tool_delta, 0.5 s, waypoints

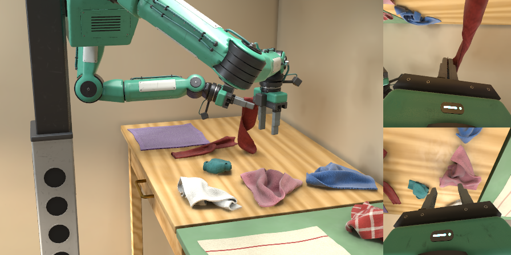R 239 523 1669, -1 100 -1, 51 0 -86, 54. L 209 516 1920, 94 29 -16, 17 -3 98, 2. Base. Camera 846, 0 30 95, 100 0 0

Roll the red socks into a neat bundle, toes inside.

R534499502500500537500 L539473474500508507498 B500500500
